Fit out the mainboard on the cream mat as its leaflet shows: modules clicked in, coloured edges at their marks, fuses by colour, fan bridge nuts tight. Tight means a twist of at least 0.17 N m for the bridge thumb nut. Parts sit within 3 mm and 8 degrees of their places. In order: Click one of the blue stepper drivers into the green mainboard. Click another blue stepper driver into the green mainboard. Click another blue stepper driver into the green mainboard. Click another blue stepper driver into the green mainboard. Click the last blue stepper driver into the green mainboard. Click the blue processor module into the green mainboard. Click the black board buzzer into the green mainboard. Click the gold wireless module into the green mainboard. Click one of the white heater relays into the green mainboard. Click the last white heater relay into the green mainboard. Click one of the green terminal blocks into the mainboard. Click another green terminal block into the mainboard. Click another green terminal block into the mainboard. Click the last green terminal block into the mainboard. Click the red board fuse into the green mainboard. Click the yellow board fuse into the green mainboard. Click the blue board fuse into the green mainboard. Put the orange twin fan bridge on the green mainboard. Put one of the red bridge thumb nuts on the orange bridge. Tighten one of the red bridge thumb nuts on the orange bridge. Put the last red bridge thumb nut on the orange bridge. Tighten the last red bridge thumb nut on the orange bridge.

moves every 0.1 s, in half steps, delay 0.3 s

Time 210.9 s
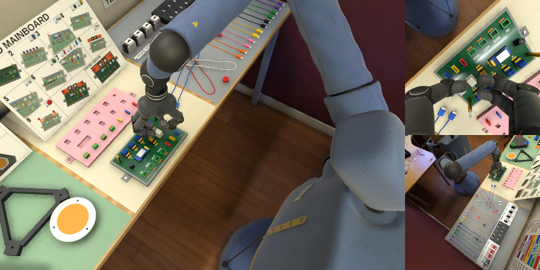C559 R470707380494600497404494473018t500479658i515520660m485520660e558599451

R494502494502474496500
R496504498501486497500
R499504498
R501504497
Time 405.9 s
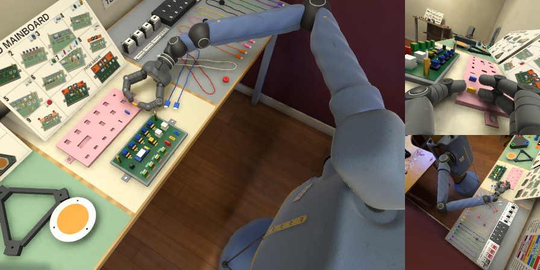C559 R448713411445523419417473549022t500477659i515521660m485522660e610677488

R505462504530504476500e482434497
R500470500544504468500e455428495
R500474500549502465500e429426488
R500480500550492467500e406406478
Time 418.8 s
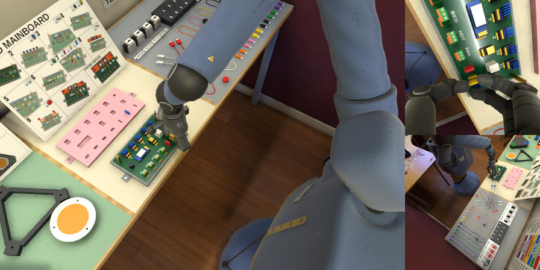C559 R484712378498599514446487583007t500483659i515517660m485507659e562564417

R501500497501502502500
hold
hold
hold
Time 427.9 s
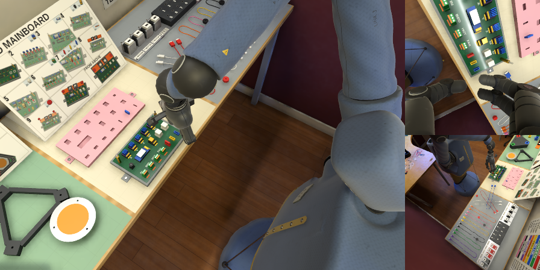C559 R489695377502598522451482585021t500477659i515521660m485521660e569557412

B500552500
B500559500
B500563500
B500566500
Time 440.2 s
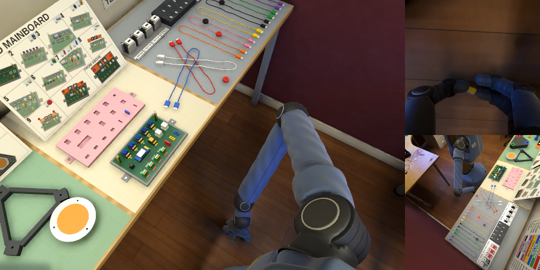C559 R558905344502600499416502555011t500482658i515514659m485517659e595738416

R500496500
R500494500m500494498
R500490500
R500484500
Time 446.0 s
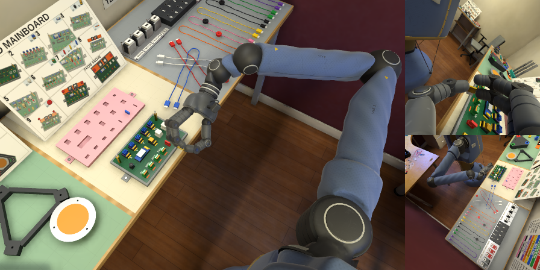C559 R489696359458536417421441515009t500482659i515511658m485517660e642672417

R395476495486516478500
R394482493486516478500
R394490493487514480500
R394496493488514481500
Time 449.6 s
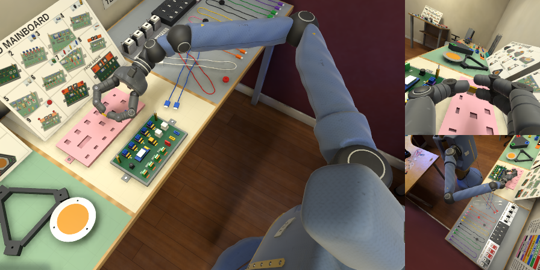C559 R432695389445523420418467547009t500483659i515511658m485517661e595675467

B500468500
B500476500
B500485500
B500493500
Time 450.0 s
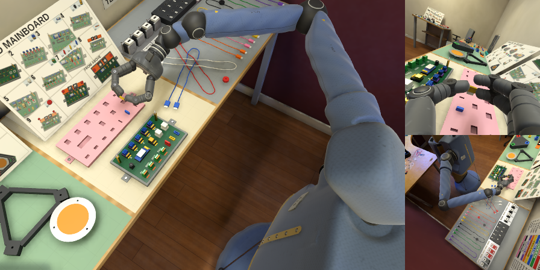C559 R443695405445523420418467547009t500483659i515511658m485517661e605675483

Rt500505498m500492496
hold
hold
hold
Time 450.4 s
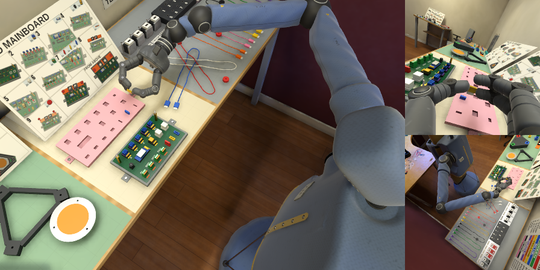C559 R447695410445524420418467547009t500483659i515511658m485517661e609675489

R502508499
R502522499502498499500
R502542499
R502552499503498498500
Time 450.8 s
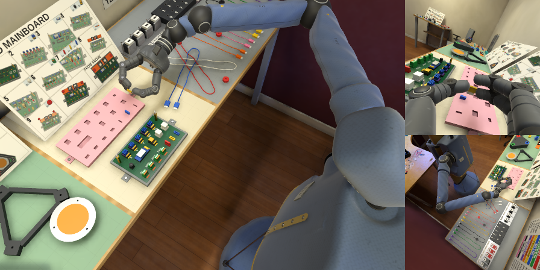C559 R447695410445524420418467547009t500483659i515511658m485517661e609675489

R502552499
R502544499502498499500e494508501
R502532499e496508500
R501518497e496510500
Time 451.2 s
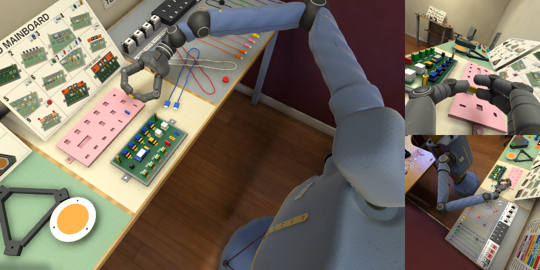C559 R448703411446525420417467545009t500483659i515511658m485517661e609678489

R501510497e498506501
R501504497
hold
hold
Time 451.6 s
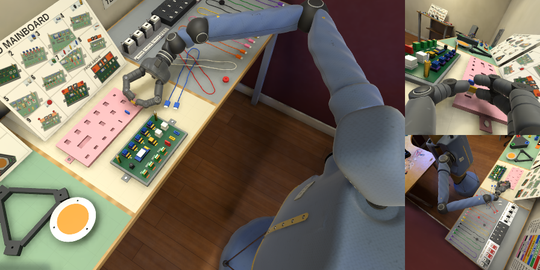C559 R448711411447526419416468544009t500483659i515511658m485517661e608680489

R501498497
hold
hold
hold
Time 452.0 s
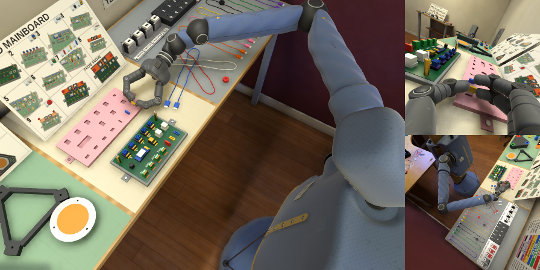C559 R448711411447526419417468544009t500483659i515511658m485517661e608680489

hold
R502496499
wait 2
R499498498
hold
R501500497
hold
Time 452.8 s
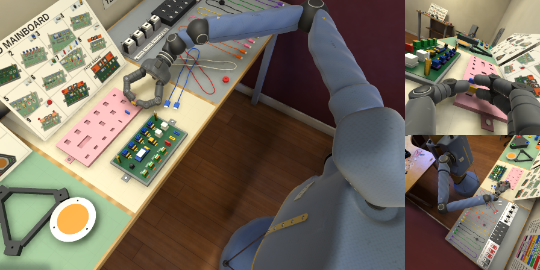C559 R448711411447526419417468544009t500483659i515511658m485517661e608680489

R501502497
R501504497
R501504497
R502504499
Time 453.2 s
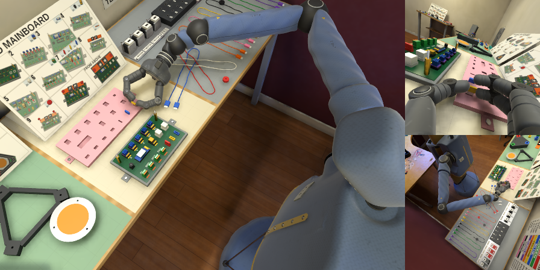C559 R448712411447526419417468544009t500483659i515511658m485517661e608680489

hold
hold
hold
Rt500502499m500496498
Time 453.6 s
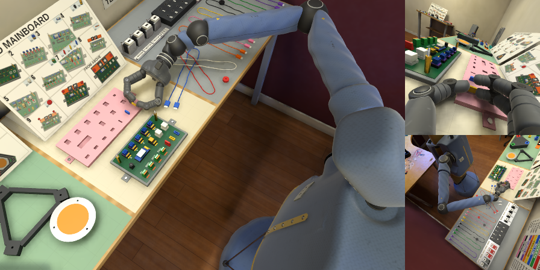C559 R448713411447526419416468544009t500483659i515511658m485517661e608680489

Rt500501500m500499500
Rt500498500i500502500m500502500
Rt500497500i500503500m500503500
Rt500495500i500505500m500505500
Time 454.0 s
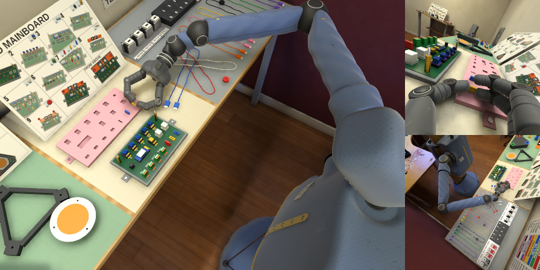C559 R448713411447526419417468544009t500483659i515511658m485517661e608681489

Rt500495500i500508501
hold
Ri500505501m500500499
Rt500500499
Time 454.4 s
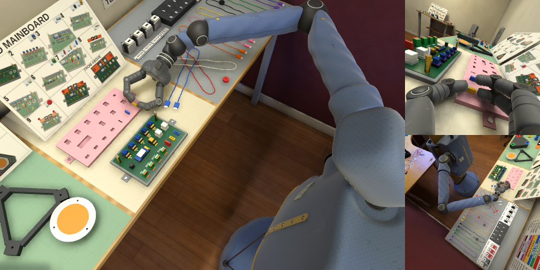C559 R448713411447526419416468544016t500479659i515515658m485521661e608681489

hold
Ri500501501
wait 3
R503488501i500499500
R506476506502500499500
R508462509508502495500
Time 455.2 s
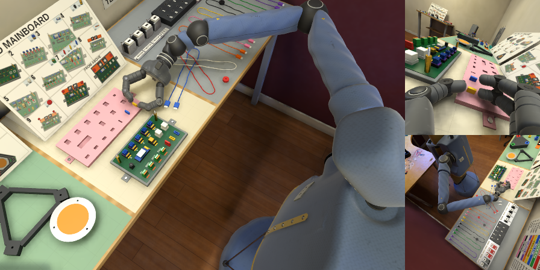C559 R448713411447526419416468544022t500477658i515521660m485521660e608681489

R507456507516502488500
R504462502528504480500e480444503
R502472499537506472500e460440497
R502476499542506469500e446424493
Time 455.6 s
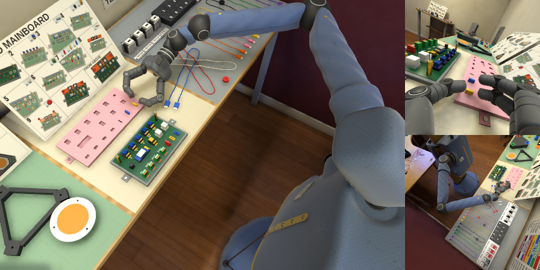C559 R449708413447530421416468544021t500477658i515521660m485521660e610678489

R502480499547500470500e426402483
R499482498549490472500e407382471
R498488497550484471500e394372458
R496488498551478473500e385368444
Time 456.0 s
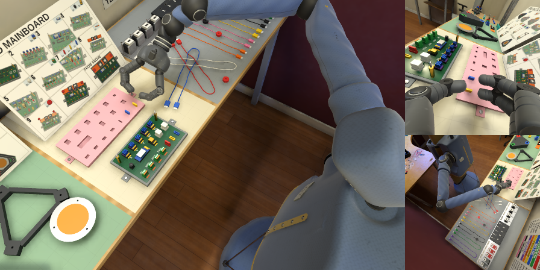C559 R450703414453558433412474540021t500477658i515521660m485521660e603665488

R497488495556466477500e380364429
R496490493558456480500e378364414
R497494492561444488500
R497496492561430495500e403402412
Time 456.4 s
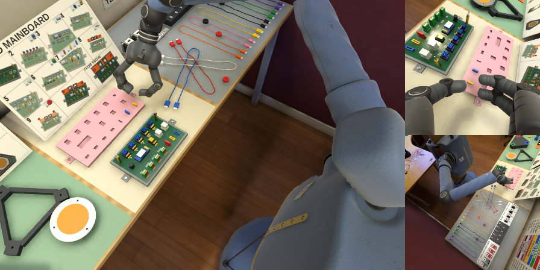C559 R450702414474585453404481519021t500477658i515521660m485521660e583640481

R499498494550418502500
R500500496539412506500
R501502497524408508500e488464472
R501502497513404506500
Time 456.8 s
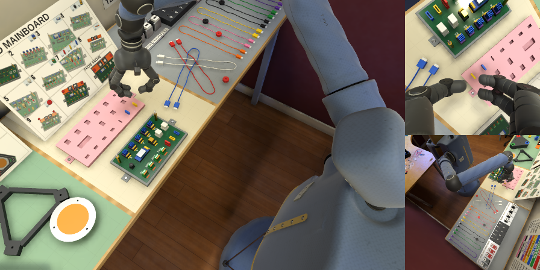C559 R450702413493599485406488469021t500477658i515521660m485521660e562616464

R501504497504404502500
R498504497500404500500e495488489
R498504497500404500500
R500502496500404500500
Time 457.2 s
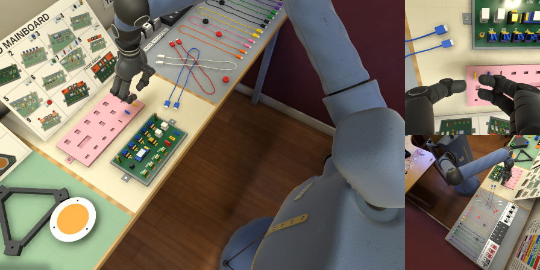C559 R450702414493600495448492415021t500477658i515521660m485521660e558607457

R499502498500404500500e485480479
R499504498500402500500
R500504496500402500500e480474468
R499504498500404500500
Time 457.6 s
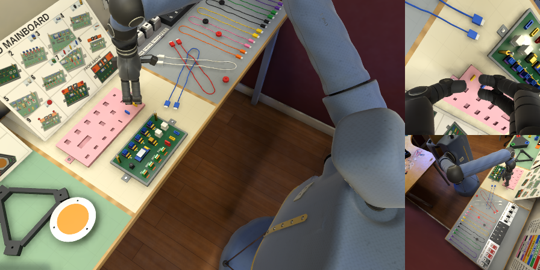C559 R449704413498600491515491402021t500477658i515521660m485521660e556604454

R499502498500404500500
R501504497500404500500e477470460
R500504496500404500500
R500502496500404500500
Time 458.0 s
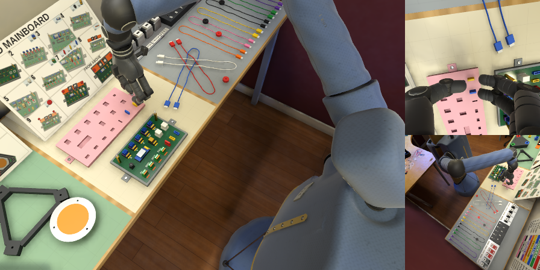C559 R449705414504599491576491436021t500477658i515521660m485521660e553598448

R501504497500404500500e482468457
R501504497500404500500
R500504496500404500500
R500504496501404502500e492468460
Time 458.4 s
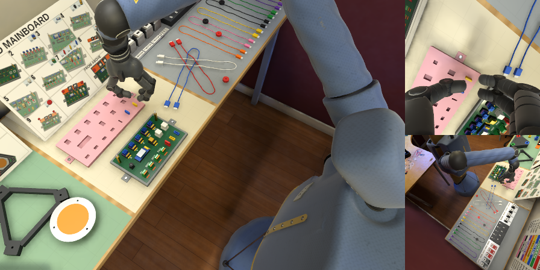C559 R449706413509599495600491501021t500477658i515521660m485521660e548591439

R501504497499404503500
R502502496498404501500
R502504499500404500500e501472464
R501502497500404500500
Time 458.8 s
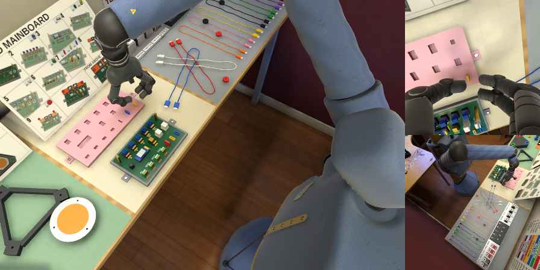C559 R449708413510600502575491566021t500477658i515521660m485521660e546583430

R502502496501404502500
R502504496499404503500
R501504497498410501500e509494504
R501502497500420500500e508502514
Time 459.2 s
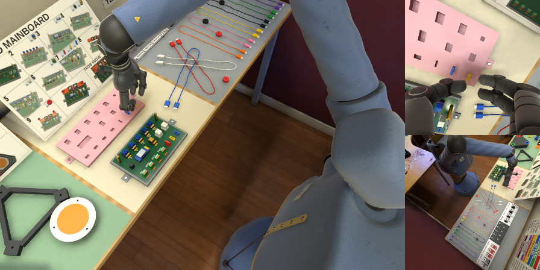C559 R449709413506600507514492599021t500477658i515521660m485521660e547576422

R502502499500442500500
R501500497500464500500
R501498497500482500500
hold
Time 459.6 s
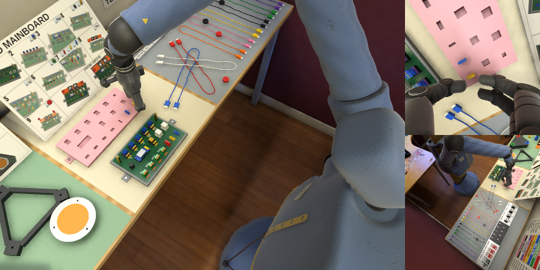C559 R449710413500600508453493588021t500477658i515521660m485521660e550573421

hold
R501502497
R501508494500502500500
R500514496
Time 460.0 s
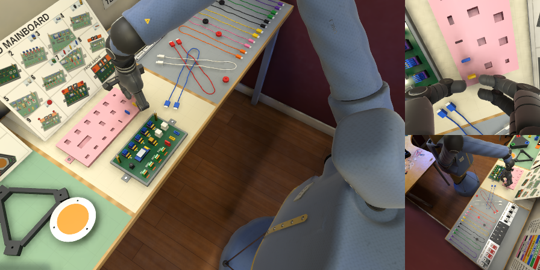C559 R449711413499600508443493582021t500477658i515521660m485521660e551572420

R499514498500502500500
R499512498
R501508497
hold
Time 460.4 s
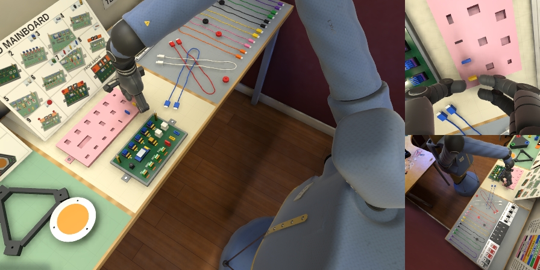C559 R449713413499600508444493583021t500477658i515521660m485521660e550573421

hold
hold
R500498500t500505500i500495500m500495500
hold
R501498497i500495500m500495500
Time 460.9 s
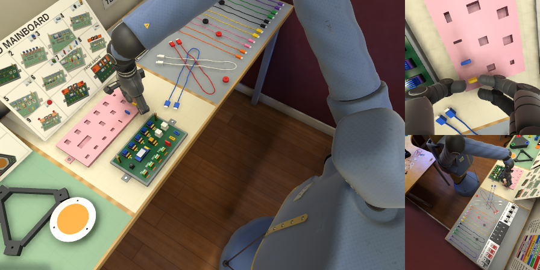C559 R449715413499600508444493583021t500477658i515521660m485521660e549575422

Rt500503500i500495500m500495500
Rt500498500i500500499m500495500
Ri500500499m500495500
Rm500495500
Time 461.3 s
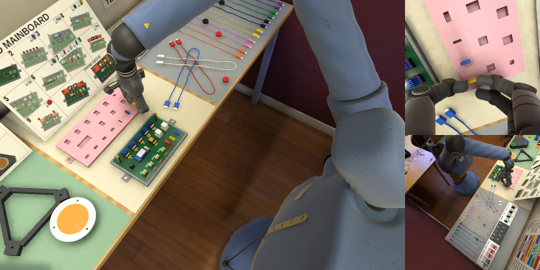C559 R449715413499600508444493583012t500481658i515516660m485516660e549575422

Rm500495500
Rt500501500m500501500
Rt500505499i500497499m500499499
Rt500508496i500494497m500497497
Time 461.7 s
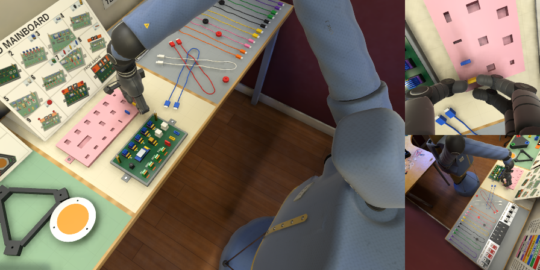C559 R449715413499600508444493583011t500480658i515516660m485510660e549575422

Rt500508496i500494497m500495497
Ri500493497
Rt500508496i500491496m500497499
Ri500490495m500497499
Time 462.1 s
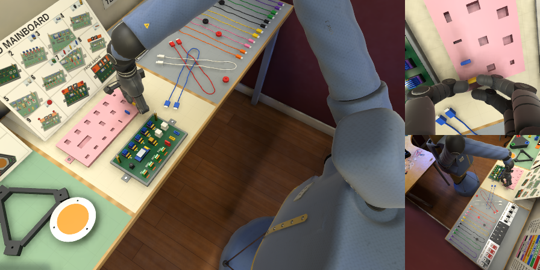C559 R449715413499600508444493583008t500482658i515517660m485508658e549575422

Rt500508496i500489495
R499500498m500498500
R501504497t500509496i500488495
R501502497m500498500
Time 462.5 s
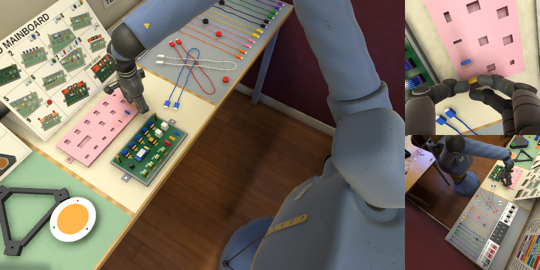C559 R449715413499600508444493583005t500483658i515517661m485504656e549575422

R500498500i500487495
R500494500
R500490500
hold
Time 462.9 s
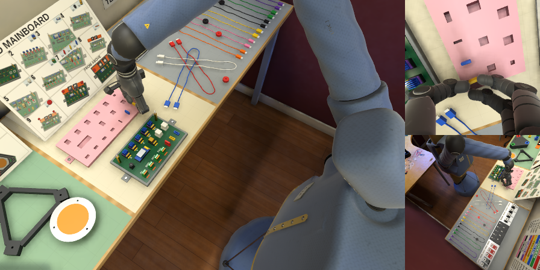C559 R449715413499600508444493583003t500484658i515518661m485502656e549575422

R501492497
hold
Rt500511495i500486493m500498500
hold
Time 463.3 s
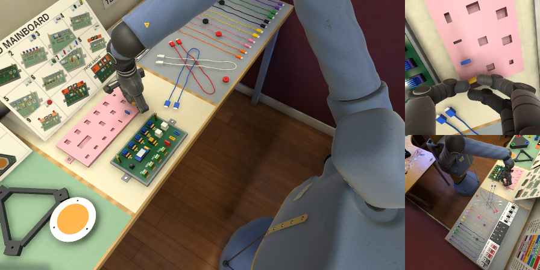C559 R449714413499600508444493583003t500483659i515517662m485501656e549574422

R502492499
R500484500
R504466495
R512446485
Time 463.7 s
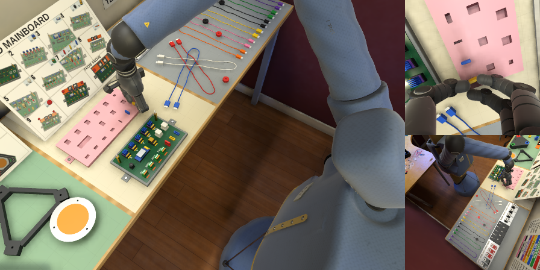C559 R449714413499600508444493583002t500484660i515517662m485500656e549574422

R530438469501502502500t500508496i500493498
R548440451502504503500t500507496
R549458450502502503500t500507496
R527480471t500507496i500497499
